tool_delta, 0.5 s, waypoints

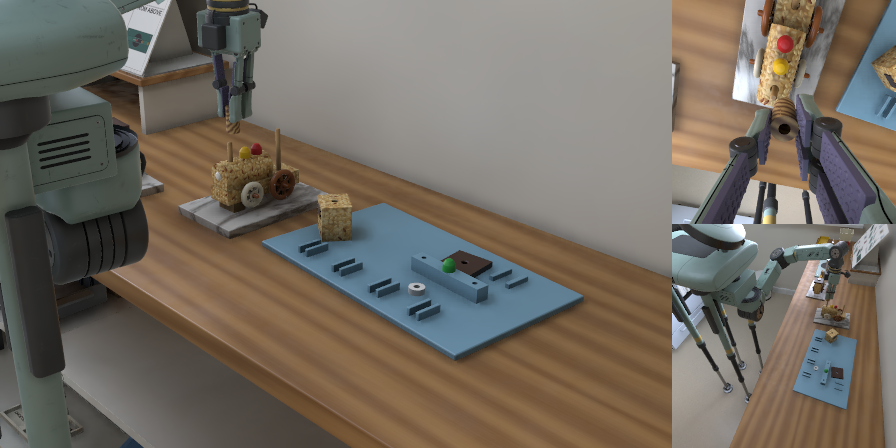R -160 441 1434, 0 100 0, 84 0 -54, 19. Base. Camera 632, 0 41 91, 100 -1 0

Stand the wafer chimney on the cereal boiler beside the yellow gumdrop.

R504489524500500500497 B500500500
